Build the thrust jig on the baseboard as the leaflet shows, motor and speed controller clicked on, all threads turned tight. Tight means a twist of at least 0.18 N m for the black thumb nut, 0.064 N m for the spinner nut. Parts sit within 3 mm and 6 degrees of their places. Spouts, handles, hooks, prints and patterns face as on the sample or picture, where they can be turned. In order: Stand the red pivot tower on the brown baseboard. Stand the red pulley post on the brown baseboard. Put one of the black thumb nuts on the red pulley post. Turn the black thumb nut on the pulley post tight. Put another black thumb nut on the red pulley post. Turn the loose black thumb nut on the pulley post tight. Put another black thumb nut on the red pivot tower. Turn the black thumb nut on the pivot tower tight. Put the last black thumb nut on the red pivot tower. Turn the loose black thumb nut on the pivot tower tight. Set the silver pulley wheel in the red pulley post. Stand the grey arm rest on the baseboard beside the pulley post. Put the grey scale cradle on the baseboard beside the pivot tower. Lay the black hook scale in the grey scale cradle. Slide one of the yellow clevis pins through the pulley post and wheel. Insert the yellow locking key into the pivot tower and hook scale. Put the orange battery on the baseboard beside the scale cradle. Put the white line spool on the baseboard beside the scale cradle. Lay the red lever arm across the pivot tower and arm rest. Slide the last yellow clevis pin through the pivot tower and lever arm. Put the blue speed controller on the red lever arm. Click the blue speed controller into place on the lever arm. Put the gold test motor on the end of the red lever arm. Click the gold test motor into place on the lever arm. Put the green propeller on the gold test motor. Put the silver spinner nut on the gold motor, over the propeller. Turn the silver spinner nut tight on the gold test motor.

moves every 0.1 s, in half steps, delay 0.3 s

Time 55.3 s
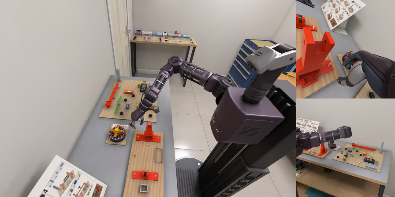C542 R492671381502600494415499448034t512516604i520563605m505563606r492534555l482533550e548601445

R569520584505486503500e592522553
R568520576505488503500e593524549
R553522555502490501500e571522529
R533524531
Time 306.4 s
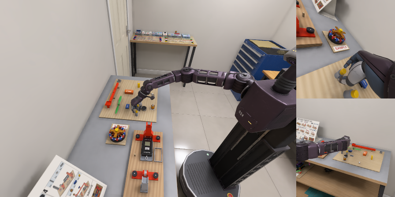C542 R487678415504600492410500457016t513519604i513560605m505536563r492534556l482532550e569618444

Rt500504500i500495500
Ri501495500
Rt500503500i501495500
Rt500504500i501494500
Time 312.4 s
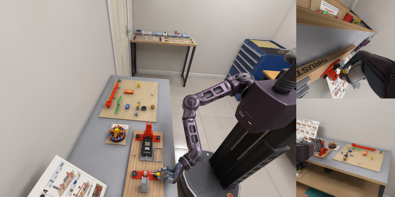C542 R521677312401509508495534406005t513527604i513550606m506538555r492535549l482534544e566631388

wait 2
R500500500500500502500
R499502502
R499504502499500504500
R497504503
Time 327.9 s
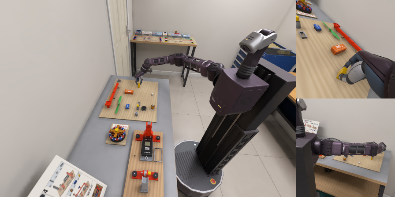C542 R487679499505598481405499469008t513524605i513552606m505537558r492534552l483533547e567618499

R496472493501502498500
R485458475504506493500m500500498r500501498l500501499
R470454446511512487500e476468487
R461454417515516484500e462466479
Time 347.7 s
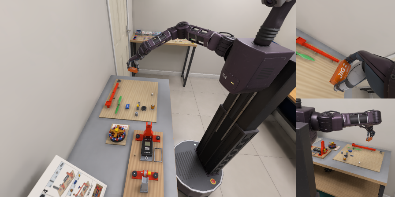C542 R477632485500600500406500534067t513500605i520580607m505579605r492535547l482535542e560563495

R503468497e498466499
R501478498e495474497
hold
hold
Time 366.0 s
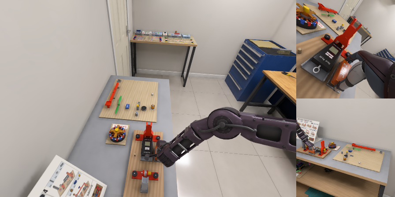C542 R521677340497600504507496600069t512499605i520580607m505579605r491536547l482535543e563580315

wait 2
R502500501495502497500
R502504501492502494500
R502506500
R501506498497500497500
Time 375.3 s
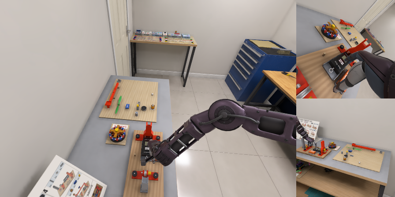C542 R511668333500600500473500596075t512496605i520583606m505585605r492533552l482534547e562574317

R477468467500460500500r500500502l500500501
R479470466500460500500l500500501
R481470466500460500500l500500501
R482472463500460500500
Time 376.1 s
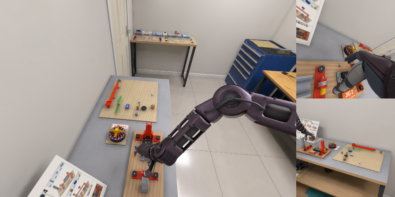C542 R500656320500600501426500567078t512494604i520585605m505585605r492534555l482533549e564566322

R495474462498460500500
R495474462500460500500
R497476464500460500500
R499474463500460500500
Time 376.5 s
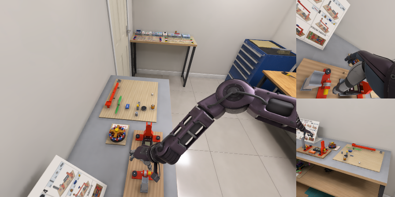C542 R498651313500600501410500544078t512494604i520585605m505585605r492534555l482533550e566563325

R503474462500460500500
R505474462500460500500
R505476464500460500500
R507476463498460500500
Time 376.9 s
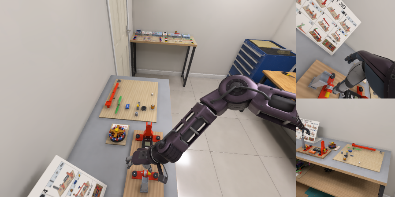C542 R498646306500600501402500518078t512494604i520585605m505585605r492534555l482533550e568561327

R509478463498460500500
R513476462500460500500
R515476461500460500500
R517476461500460500500
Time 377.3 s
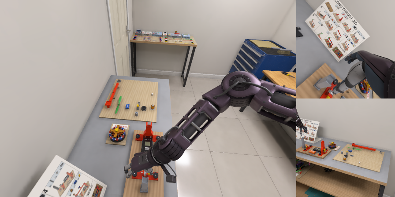C542 R498641299499600500400499491078t512494604i520585605m505585605r492534555l482533550e569559329

R519478460500460500500
R519476460500460500500
R521476462500458500500
R525476461500458500500
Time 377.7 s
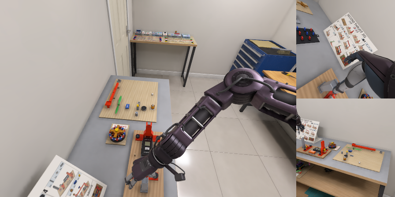C542 R501637292499600500407499464078t512494604i520585605m505585605r492534555l482533550e571558330

R530476462500458500500
R531476461500460498500
R533476461500462500500
R529478466500468500500
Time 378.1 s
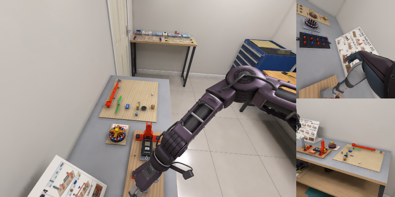C542 R505633285499600500420499440078t512494604i520585605m505585605r492534555l482533550e572556331

R524482473500476500500
R515490484500486500500
hold
hold
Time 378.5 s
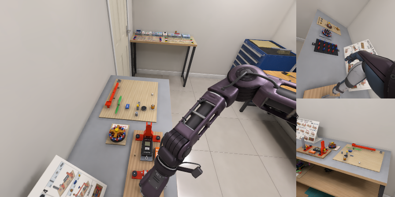C542 R510628278499600500436499423078t512494604i520585605m505585605r492534555l482533550e573556332

hold
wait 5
B499497500
B498492500
B496486500
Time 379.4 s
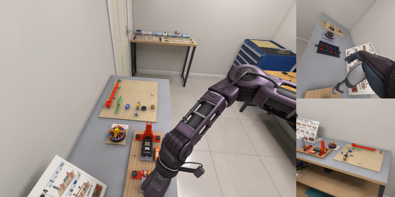C542 R511628277499600500440499420078t512494604i520585605m505585605r492534555l482533550e573556332

B494482500
B493478500
B492473500
B491469500
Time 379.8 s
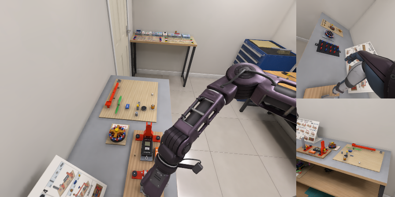C542 R511628281499600500440500420078t512494604i520585605m505585605r492534555l482533550e572556335

B490466500
B489462500
B488458500
B487454500
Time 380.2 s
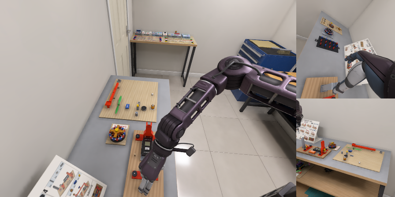C542 R509628293499600500440499420078t512494604i520585605m505585605r492534555l482533550e571556346

B486451500
B485449500
B484446500
B483444500
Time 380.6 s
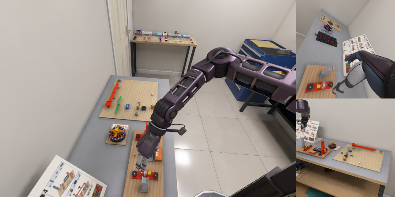C542 R506628311499600500440499420078t512494604i520585605m505585605r492534555l482533550e568556364

B483442500
B483441500
B482440499
B482438500
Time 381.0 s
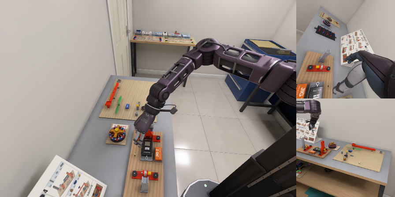C542 R502628335499600500440499420078t512494604i520585605m505585605r492534555l482533550e564556387

B482437500
B482438500
B481437499
B482439500
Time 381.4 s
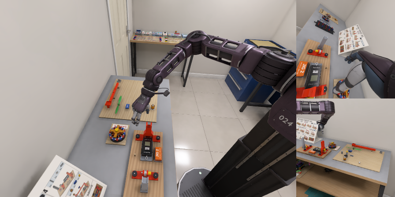C542 R497628361499600500440499420078t512494604i520585605m505585605r492534555l482533550e560556413

B482440500
B483441500
R502498493502500500500 B483441500
R502500500 B484444500
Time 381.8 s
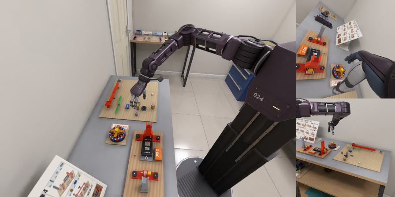C542 R493628389499600500439499420078t512494604i520585605m505585605r492534555l482533550e555556440

B484446500
B484448500
B485451500
B487454500
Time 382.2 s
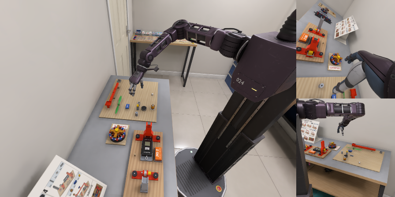C542 R489628414500600500439500420078t512494604i520585605m505585605r492534555l482533550e551556465

R503498495 B488457500
B489462500
B489465500
B491469500
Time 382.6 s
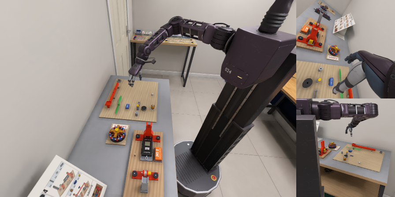C542 R486628435500600500439500420078t512494604i520585605m505585605r492534555l482533550e547556487

B492473500
B493477499
B494481499
B496485500
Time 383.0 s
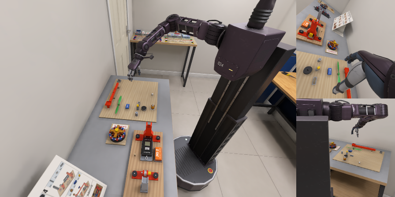C542 R483628449500600500439500420078t512494604i520585605m505585605r492534555l482533550e545556503

B498491501
B499495500
hold
hold
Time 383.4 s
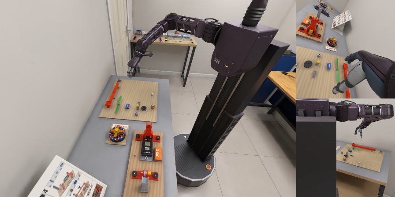C542 R482628457500600500439500420078t512494604i520585605m505585605r492534555l482533550e543556511

hold
hold
hold
R501502498
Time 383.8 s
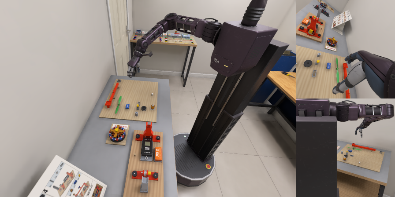C542 R482628457500600500439500420078t512494604i520585605m505585605r492534555l482533550e543556513

R501510498e500512500
R503520497e500524500
R501532498e502536501
R501542498e500542500
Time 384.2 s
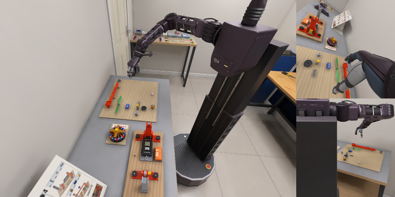C542 R482628458500600500439500421078t512494604i520585605m505585605r492534555l482533550e543556513

R501554498e498546499
R501554498e498548499
R501552498e500550498
R503548497e500548500
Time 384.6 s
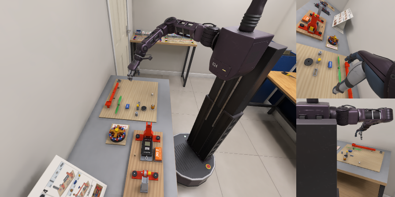C542 R482635458500600500439500421078t512494604i520585605m505585605r492534555l482533550e543562512

R504542499e500544500
R503538497e500540500
R501538498e500538500
R501536498e500538500
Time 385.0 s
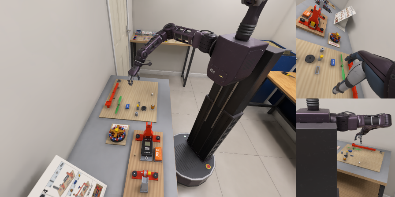C542 R482646458500600500439500421078t512494604i520585605m505585605r492534555l482533550e542571512

R501536498e500538502
R501540498e500542502
R501544498e500548502
R502548500e500550502
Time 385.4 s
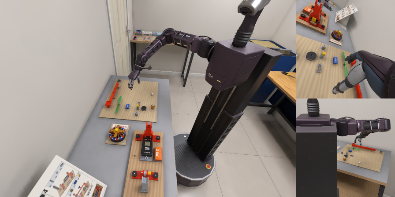C542 R482653458500600500439500421078t512494604i520585605m505585605r492534555l482533550e542579512

R502550500e500552500
R501550498e500552500
R501548498e500552502
R503548497e500550500
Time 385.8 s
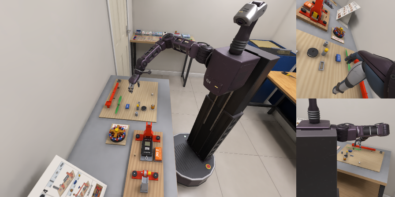C542 R482663458500600500439500421078t512494604i520585605m505585605r492534555l482533550e542588512

R504546499e502548501
R501542498e500546502
R501536498e503546503
R501528498e503538503
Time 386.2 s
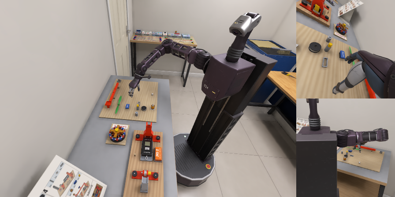C542 R482673458500600500439500421078t512494604i520585605m505585605r492534555l482533550e542598512

R502516500e505522503
Re502506501
hold
hold
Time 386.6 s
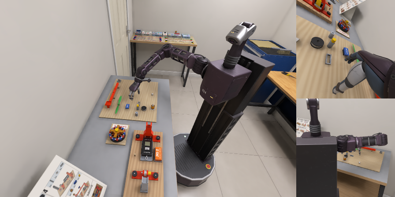C542 R482679458500600500439500420078t512494604i520585605m505585605r492534555l482533550e543607512

hold
R511490485500492500500t500505500i500496500m500495500
R519478470500482500500t500513500i500488500m500488500
R525468461500472500500m500488500
R527468460500466500500t500506500i500494500m500498500
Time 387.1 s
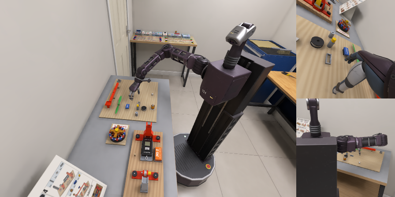C542 R482679458500600500439500421078t512494604i520585605m505585605r492534555l482533550e543608513

R528472462500464500500t500506500i500498500m500496500
R526476465500462500500t500502500i500497500
R527482466500464500500t500507500i500498500
R527486466500462500500t500500499i500498500
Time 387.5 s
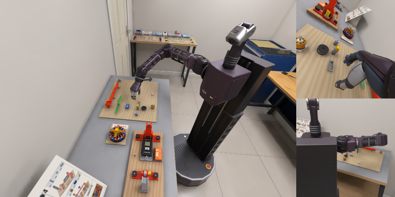C542 R486674451500600500453500412055t513506605i520573606m505574605r492534555l482533550e543607512

R527492466500464498500t500507500i500497500m500497500
R526498465500462498500t500497500i500499500m500499500
R528506462500464500500
R529514460500464500500t500496500
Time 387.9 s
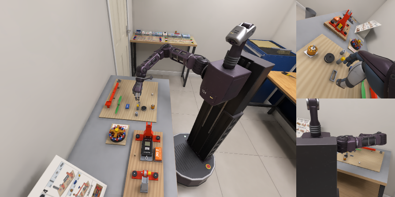C542 R491671445499600500477500403047t513511604i520571606m505571605r492534555l482533550e541606511

R531522457500464500500
R528532456500466500500
R522538464500474500500
R515538476500486500500e480506476
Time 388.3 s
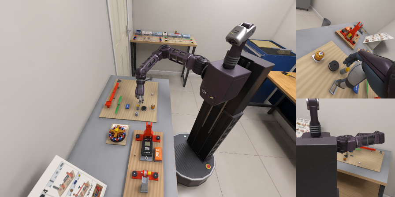C542 R496671438500600500502500400048t513509604i520570606m505570605r492534555l482533550e536607506

R509524487e488504484
R503510495500498500500
hold
hold
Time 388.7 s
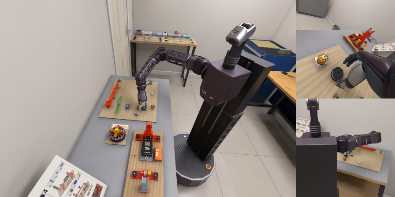C542 R500678431500600500520500402049t513509604i520570606m505570605r492534555l482533550e531609501

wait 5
R502498501
hold
hold
hold
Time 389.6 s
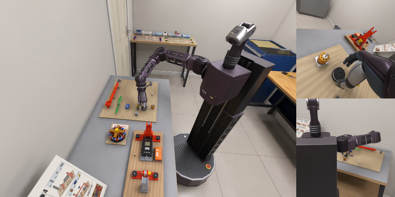C542 R500680431500600500521500402049t513509604i520570606m505570605r492534555l482533550e530609500

R500512500
R499524502500502500500
R500530502
R502528500
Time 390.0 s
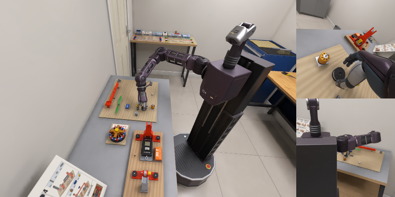C542 R500680431500600500521500402049t513509604i520570606m505570605r492534555l482533550e531609500

R502518500
hold
hold
hold
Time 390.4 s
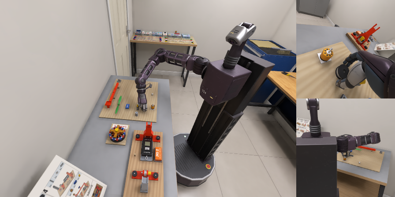C542 R500685431500600500520500402049t513509604i520570606m505570605r492534555l482533550e530611499

Rt500505500i500496500m500495500
hold
Rt500505500i500495500m500495500
Rt500504500i500495500m500495500
Rt500504500i500494500m500495500
Rt500504500i500494500m500495500
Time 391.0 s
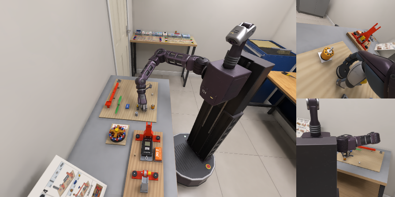C542 R500686431500600500520500402042t513512604i520567606m505566605r492534555l482533550e530611499

Rt500504500i500494500m501495500
Rt500499500m501495500
Rt500503499i500498499m500499499
Rt501509499i499497499m500498499r500500499l500500499
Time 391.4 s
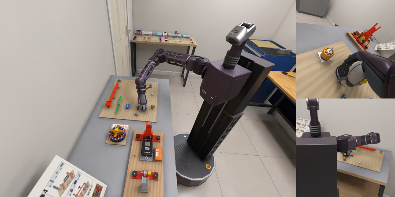C542 R500686431500600500520500402032t513516605i520561606m505561605r492534555l482533550e530611499

Rt501514497i499496498m499497498r500500497l500500498
Rt501513498i499494499m500495499
Ri499493499l500500498
Rm500494498r500500498l500500498
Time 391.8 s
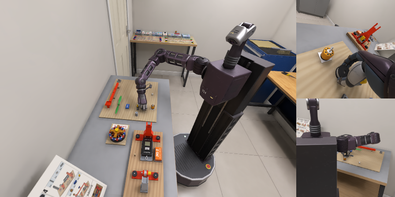C542 R500686431500600500520500402030t513516604i520558605m505559605r492534555l482533550e530611499

Rr500500498
Rr500500498l500500498
hold
R501496496r500500498l500501498
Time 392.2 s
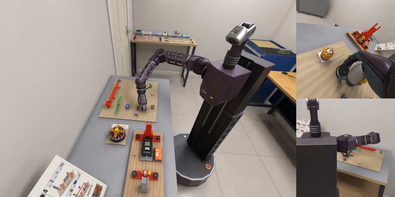C542 R500686431500600500520500402028t513518604i520559606m505559605r492533552l482533547e530611499

R501480489
R498462476500504500500
R493450448500510500500i500493498r500501499l500501498
R488448419500516500500e469474458
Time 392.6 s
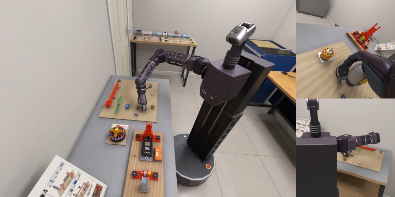C542 R500685431500600500520500402028t513518604i520558606m505559605r492533549l482534545e530611499

R484450397500520500500e461470442
R482454389500524500500e460466430
R484460387500526500500i499494499r499501499e462462423
R483464385500528500500
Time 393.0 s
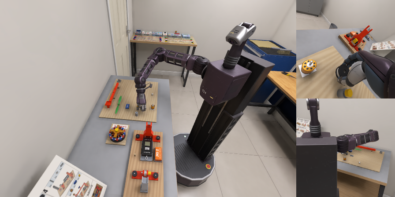C542 R498676420500600500513500401028t513517604i520558605m505559605r492534548l482535543e527608495

R483468385498528500500
R483474383498530500500
R485480382500532502500
R487486382500532502500
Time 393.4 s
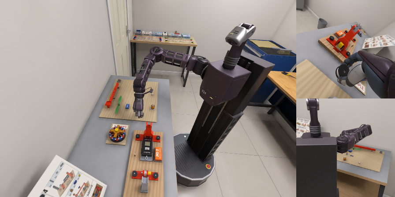C542 R494669398501600500495500400028t513518604i520558606m505559605r491535547l482535543e519601479

R488492379499532502500
R489500381498532500500
R489508383500532500500
R491516383500532500500
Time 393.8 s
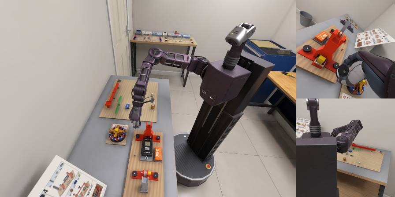C542 R491665374500600500474500403028t513518604i520558606m505559605r491535547l482535543e515594457

R496526386500530502500e523550385
R500534393499526502500e527572401
R502542425498518500500
R502544460498510500500
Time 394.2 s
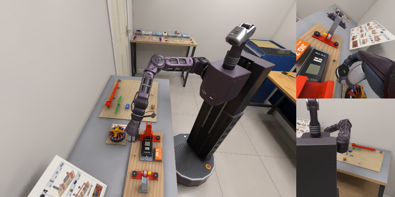C542 R489667351501600500455500411028t513518604i520558606m505559605r491535547l482535543e517595433

R502530485
hold
hold
R502500501
